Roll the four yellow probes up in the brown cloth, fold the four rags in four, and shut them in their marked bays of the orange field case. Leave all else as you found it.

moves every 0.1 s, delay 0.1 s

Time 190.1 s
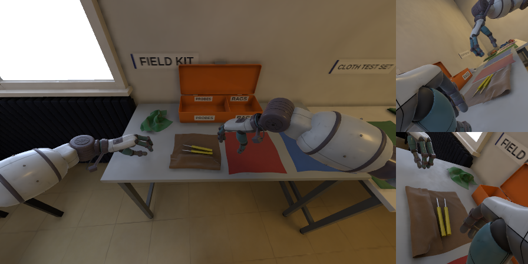C545 R536623354500600500429500571075t521510653i530606655m506605655e649581272 L433645361552582525426558466020t521462654i530422655m506422654e339585245 E500545

hold
hold
R500501500500499499500i500499500m500499500 L502499500500500501500
R499502500499498499500t501503501m500498500 L504499499499501503500
R497504500499497498500m500499500 L507498498498501505500
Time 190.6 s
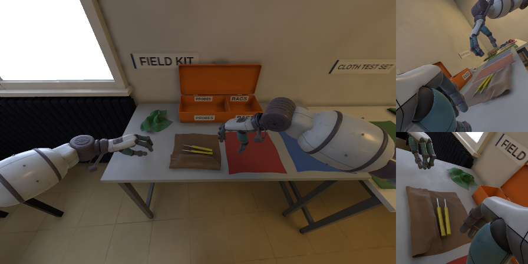C545 R536623354500600500428500570074t521510653i530606655m506605655e650580272 L434644361552582525426557466020t521462654i530422655m506422654e339584245 E500545

R496506500499496498500t501507500i500497500m500498499 L510498498497501507500
R496507500499494497500t500502500m500497500 L513497497496502510500
R496508500498493497500t500503500i500495500m500495500 L514497498496503511500
R495508500498492497500t500503500i500495500m500495500 L515496497496503511500
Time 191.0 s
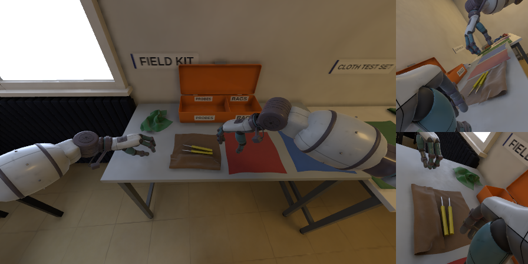C545 R535625354503600499425503566067t522516653i530603655m506603654e648581274 L437644360544587520420549465020t521462654i530422655m506422654e338580249 E500545

R495509501498492497500i500495500m500495500 L516497497496502511500
R494508501498493497500t500503500i500495500m500495500 L516496497496502512500
R495508500498493497500t499504500i500495500m500495500 L515496497496502512500e504487521
R495508500498493497500i500495500m500495500 L515496497496502512500e505489522
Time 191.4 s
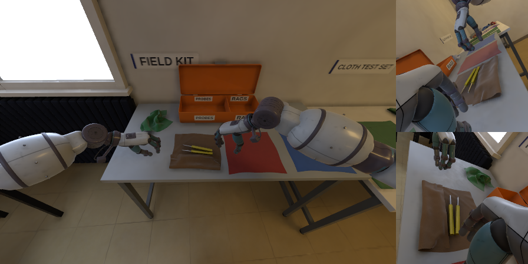C545 R533629354508600497418508557058t522518654i530597655m506596655e645583278 L443643359531594514412534465020t521462654i530422655m506422654e339575256 E500545

R495508500498492497500t500504500i500495500m500495500 L516496497496502511500e507492522
R494509500498492497500t500504500i500495500m500496500 L517497497495503511500
R494507501498493497500t500505500i500495500m500495500 L515496498496503511500
R494509500498493497500t500505500i500495500m500496500 L516498497496503512500
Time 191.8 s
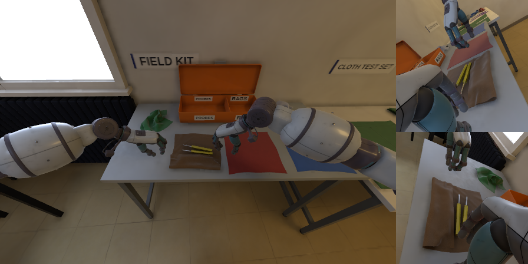C545 R531632354512599495413513547047t521523654i530590655m506590654e641584281 L449642357516598508407517467020t521462654i530422655m506422654e341572265 E500545

R495509500498492496500t500505500i500495500m500495500 L516497497496502512500
R495508500498492496500t500505500i500495500m500496500 L516497497496502512500
R495508500498493497500t500505500i500495500m500495500 L515497497496502512500
R495509500498493497500t500505500i500496500m500496500 L516497497496502511500
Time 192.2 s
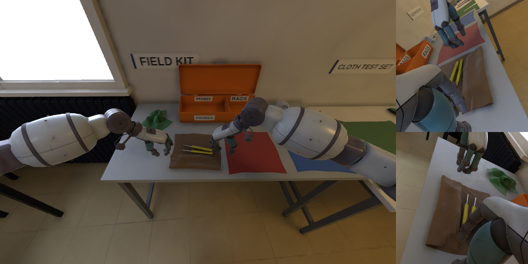C545 R529635354518598494409519537035t522529654i530584655m506584655e637585286 L455641356499600502405500469020t521462654i530422655m506422654e347571275 E500545

R495511500499493497500t500506500i500496500m500496500 L517497498496502511500
R496515500499494497500t500506500 L516501497496503512500
R497518500499495498500t500504499i500496499 L515506497496503511500
R498518500t500509497i500494498m500496499 L511512498497502507500e515501518
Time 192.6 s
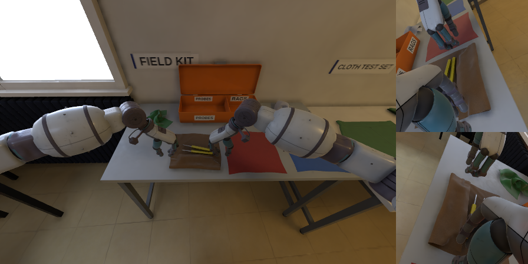C545 R528640354523597494407524528023t522536654i530579655m506579655e634587289 L461640354483599496405483473020t521462654i530422655m506422654e354571285 E500545

R499515500t500501500i501500500m499499500 L505516499
R500511499i500502501 L501515500500500501500
R500508499i500503501 L499512499
Rm500501500 L500506500500500500500
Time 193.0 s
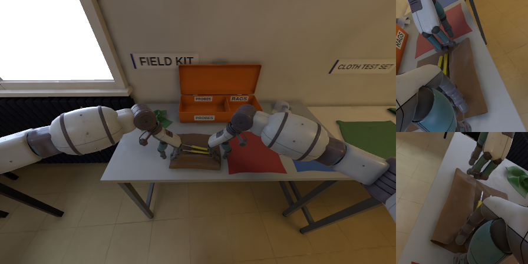C545 R527647353524597493406525525017t522539653i530577654m506577654e632589289 L463646354477597494406476475020t521462654i530422655m506422654e358573290 E500545

hold
hold
hold
hold
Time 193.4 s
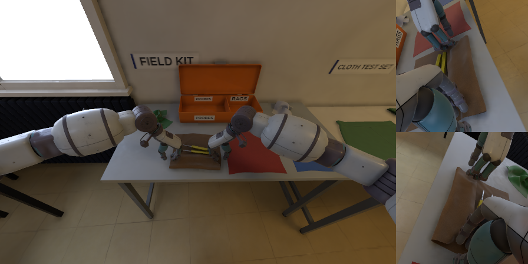C545 R527647354524597494406524525020t522538653i530578655m506578654e632590289 L463648354477597494406476475020t521462654i530422655m506422654e359574290 E500545

hold
L500501500
L500502500
L500503500
L500503500
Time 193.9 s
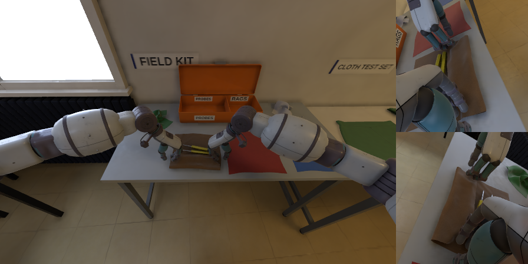C545 R527647354524597494406524526020t522538653i530578655m506578654e632590289 L463648354477597494406476475020t521462654i530422655m506422654e359574290 E500545

L500503500
L500503500
L500503500
L500503500
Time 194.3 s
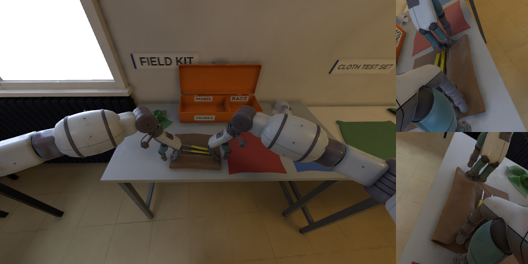C545 R527647354524597494406524526020t522538653i530578655m506578654e632590289 L463649354477597494406476475020t521462654i530422655m506422654e359574290 E500545

L500503500
L500503500
L500503500
L500500500
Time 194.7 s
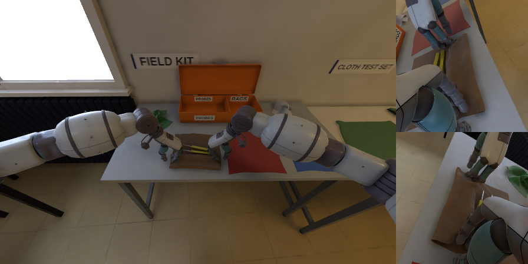C545 R527647354524597494406524526020t522538653i530578655m506578654e632590289 L463650354477597494406476475019t521462654i530423655m506422654e359575290 E500545

Li500499500
hold
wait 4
R500501500 Li500499500
R500502500
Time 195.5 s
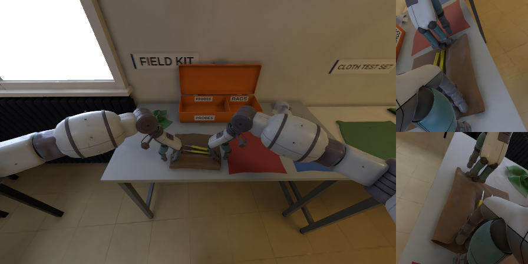C545 R527647354524597494406524526020t522538653i530578655m506578654e632590289 L463650354477597494406476475020t521462654i530422655m506422654e359575290 E500545

R500503500
R500503500
R500503500
R500503500
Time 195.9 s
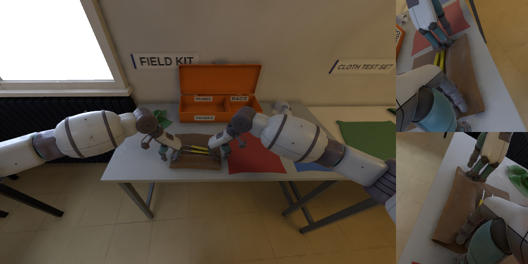C545 R527648354524597494406524525020t522538653i530578655m506578654e632590289 L463650354477597494406476475020t521462654i530422655m506422654e359575290 E500545

R500503500
R500503500
R500503500
R500503500
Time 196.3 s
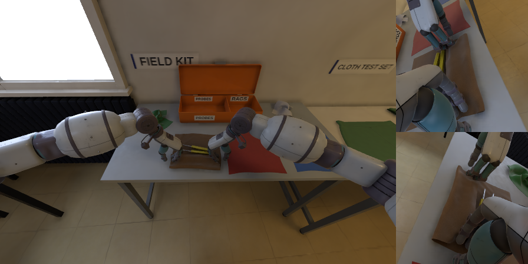C545 R527649354524597494406524526020t522538653i530578655m506578654e632590288 L463650354477597494406476475020t521462654i530422655m506422654e359575290 E500545

R500500500
hold
hold
hold
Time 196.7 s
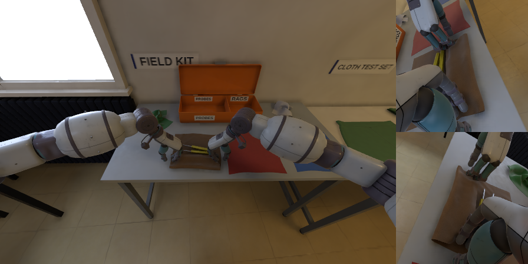C545 R527650354524597494406524526019t522538653i530578654m506578654e632591288 L463650354477597494406476475020t521462654i530422655m506422654e359575290 E500545

Li500501500
Ri500501500
R500500499 L500500499
R500500497 L500500497i500499500
R500500495 L500500495i500499500
R500501494 L500501494
R500501494 L500501494
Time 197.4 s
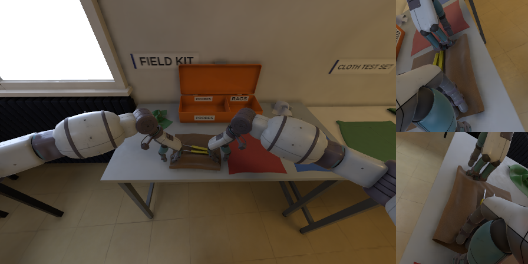C545 R527649352524597494406524526020t522538653i530578654m506578654e633591288 L463650353477597494406476475020t521462654i530422655m506422654e358575289 E500545

R500501494i500501501 L500501495
R500501495 L500500495
R500501495 L500500495
R500501495 L500501494
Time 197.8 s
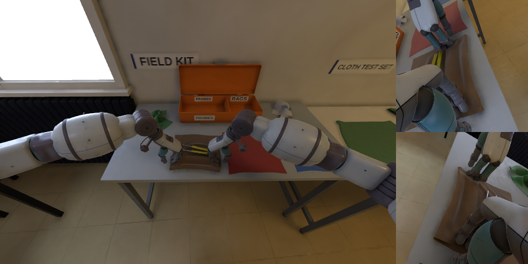C545 R527650350523597494406524526019t522538653i530578655m506578654e633591287 L463650351477597494406476475020t521462654i530422654m506422654e358575288 E500545

R500501494 L500501494
R500501494 L500500494
R500501494 L500500495
R500500495 L500500495
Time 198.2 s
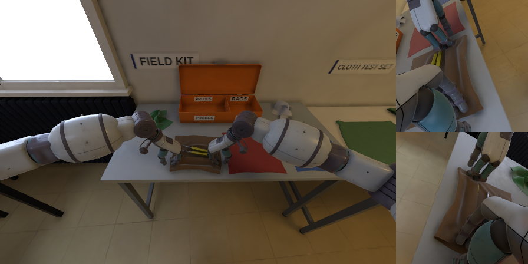C545 R527649348523597494406524526019t522538653i530578655m506578654e634591286 L463650348477597494406476475020t521462654i530422654m506422654e357575287 E500545

R500500495 L500500495
R500501495i501501500 L500500495
R500501494 L500500495
R501500494 L500501494
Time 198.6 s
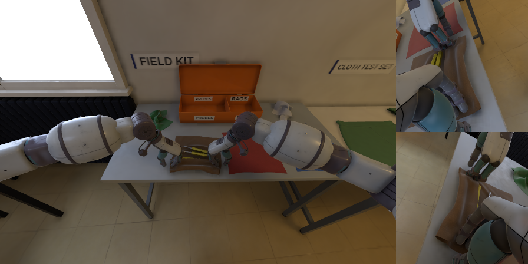C545 R527649346524597494406524526020t522538653i530578655m506578654e635591285 L463650346477597494406476475020t521462654i530422654m506422654e356575286 E500545

R501500494i500501500 L500500494
R500501496 L500500495
Li500499501
hold
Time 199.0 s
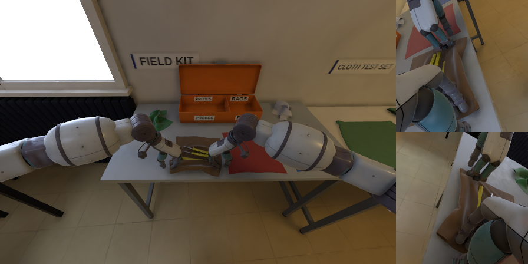C545 R527649344524597494406524526020t522538653i530579655m506578654e636591284 L463650344477597494406476475020t521462654i530422654m506422654e355575285 E500545

R500500500 Li500501500
Li500500499
R500499500 L500500500
R500497500i499500500 L500497500i500499500
R500493500 L500493500
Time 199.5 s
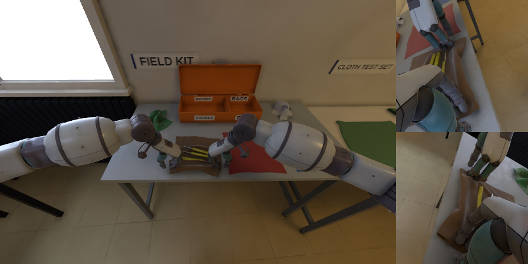C545 R527649344524597494406524526020t522538653i530579655m506578654e636591284 L463650344477597494406476475020t521462654i530422654m506422654e355575285 E500545

R500489500 L499488500
R500485501 L499485502
R502482504 L498482505
R505482509500500501500 L496483509500500499500
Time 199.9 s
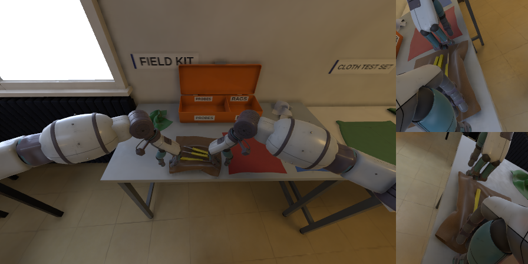C545 R527644344524597494406524526020t522538653i529579655m506578654e636589285 L463645344477597494406476475020t521462654i530421655m506422654e355574285 E500545

R507485513500500502500 L493485512500500498500
R508488515500500502500 L492488515500500498500
R508489517501500502500 L492489516500500498500
R509489517501500502500 L492490517501500498500
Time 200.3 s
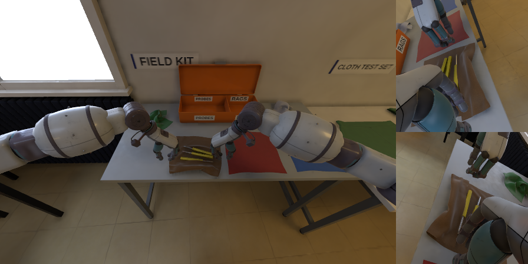C545 R530638349521598494406522525020t522538653i529579655m506578654e637587285 L460639349479598494406478475020t521462654i530421655m506422654e354571285 E500545

R509489517501500502500 L491489517501500498500
R509489516500500502500 L491489516501500498500
R507491514500500502500 L492491514e499493501
R506494510 L494493511500500499500
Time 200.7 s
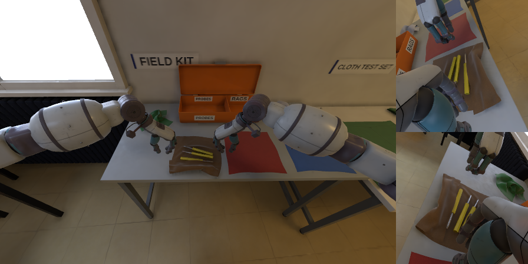C545 R533634356518598495405519525020t522538653i529579655m506578654e638585286 L457635356482598495405482475020t521462654i530421655m506422654e353570285 E500545

R504495508501500501500 L496495508500499499500
R503497504 L498498504
R501498502
hold
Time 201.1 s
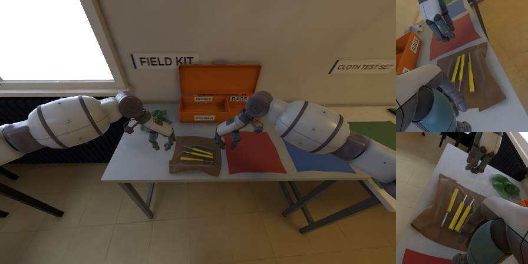C545 R535632359517598496405517526020t522538653i529579655m506578654e638584286 L456633359483598495405483474020t521462654i530421655m506422654e353568286 E500545

hold
hold
R498500499500502500500t500499500i501500500 L499500500500500499500
R496500499500504501500t500498500i501501500m500501500 L497500501501500498500
R492501497500506501500 L495501501501500496500
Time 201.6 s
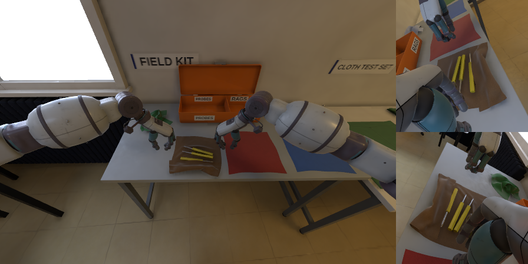C545 R534632359517598495405517527020t521538653i530579655m506578654e638584286 L455633359484599495405483474020t521462654i530421655m506422654e353568285 E500545

R489501496501509501500i500501500m500501500 L493501502502499495500
R486502495501512501500t500499500i500501500m500502500 L492502502502499494500
R485501495502514501500 L491501502502498493500
R483502494502514501500t500498500i500502500m500502500e498504500 L490502502502498492500
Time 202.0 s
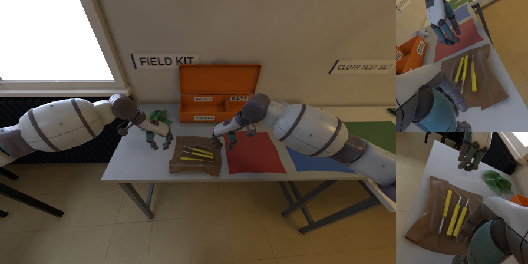C545 R530633357514599494410516541024t521536653i530580655m505580654e637586286 L453634360491600498404491473020t521462654i530421655m506422654e350569281 E500545

R483501494502514501500t500499500e498504501 L490502503502498492500
R483501494501515502500t500497500i500503500m500502500 L489502503503499493500
R483502494501515502500t500499500i500501500m500501500 L490502503503499493500
R483502494502514502500t500497500i500502500m500503500 L490501503502499492500
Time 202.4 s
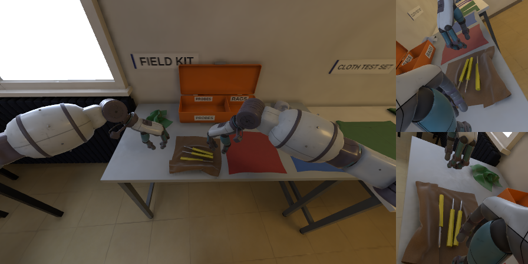C545 R523633355511599493420513559028t521534653i530583655m505582654e636588286 L449634361501600501404502471020t521462654i530421655m506422654e346570275 E500545

R483502493502514501500t500499500i500501500m500501500 L490502502502498492500
R484502493502515501500t500497500i500503500m500503500 L490503502502498492500
R483502494502515501500t500499500i500501500m500501500 L490502503503498492500
R483502494501514501500t500497500i500503500m500503500 L490503503503499492500
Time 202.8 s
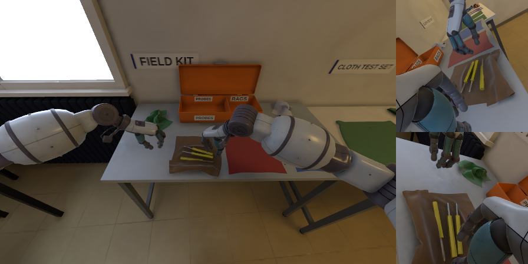C545 R516634352508599494434510575033t521531653i530585655m505585654e633592287 L445635362512599504406513469020t521462654i530421655m506422654e343571269 E500545

R483502494501514501500t500499500i500501500m500501500 L490503502502499493500
R483502494502514501500t500497500i500503500m500503500 L490503501502499493500
R483502493502515501500t501499500i500501500m500501500 L490504499503499492500
R483502493502515501500t501497500i500503500m500503500e482513507 L490505497503499492500
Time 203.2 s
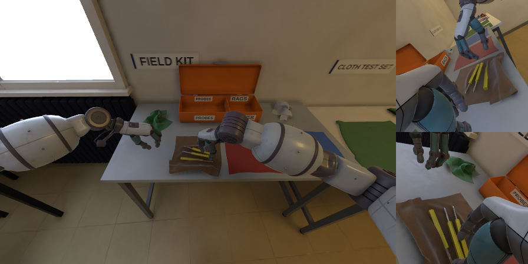C545 R509635350505600494451507587037t521529653i530587655m505587654e627598288 L442636363523597508408524468020t521462654i530421655m506422654e341572263 E500545

R483502494502515501500t500499500i500501500m500501500 L489506495502499492500
R483502494501514501500t500496500i500503500m500503500 L490507494502500492500e495502485
R483503493501514501500t500499500i500501500m500501500 L490508493503500492500
R482505492502514500500t500497500i500502500m500502500 L489508493503500492500
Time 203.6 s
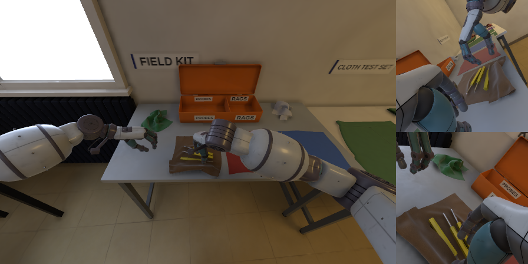C545 R502635347501600495470505595043t521527653i530590655m505590654e619604291 L438638361533594512412535468020t521462654i530421655m506422654e339574257 E500545

R481508490502515500500 L489509493503500493500
R479511489502515500500 L490508493503500492500
R479514489502514499500 L490507493503500492500
R483518491501510499500e476516502 L491507493502500493500
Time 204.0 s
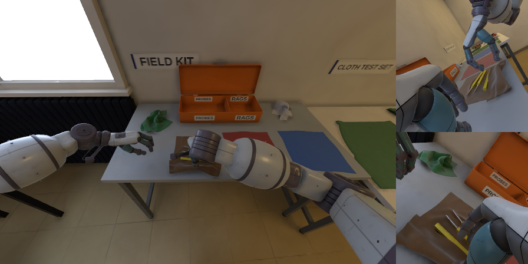C545 R494639344499600498491502600046t521525653i530591655m505591655e608612292 L434641359543589516416546470020t521462654i530421655m506422654e337576251 E500545

R489521494501506499500e486512499 L492506495502500495500
R496520497e495508496 L494505496501500496500
R499514499500501500500e499505496 L497503498501500497500
R500506500 L499501499
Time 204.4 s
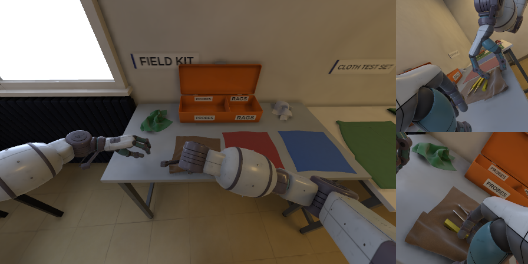C545 R490646341500600499499501600046t521525653i530591655m505591655e601618291 L431643356549585518420552471020t521462654i530421655m506422654e337579246 E500545

R500503500
R500501500 L499500500
hold
hold
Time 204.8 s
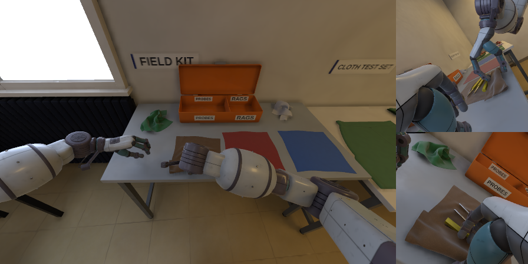C545 R490647341500600499500501600046t521525653i530591655m505591655e602618291 L431643356550585518420553471020t521462654i530421655m506422654e337579245 E500545

R500501500
R500502500
R500503500
R500503500
R500503500
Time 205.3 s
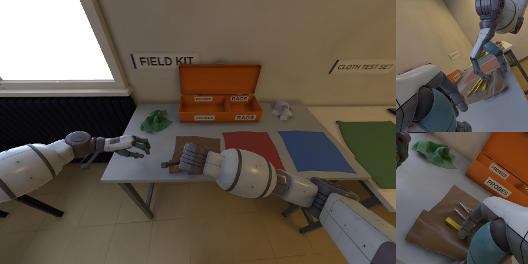C545 R490648341500600499500501600046t521525653i530591655m505591655e602619291 L431643356550585518420553471020t521462654i530421655m506422654e337579245 E500545

R500503500
hold
R500503500
R500503500m501501500
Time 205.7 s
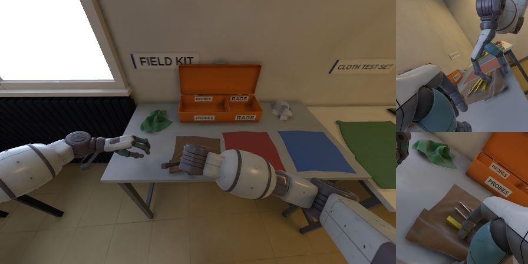C545 R490649341500600499500501600046t521525653i530591655m505591654e602619290 L431643356550585518420553471020t521462654i530421655m506422654e337579246 E500545

R500504500
R500503501
R500503500
R500500500
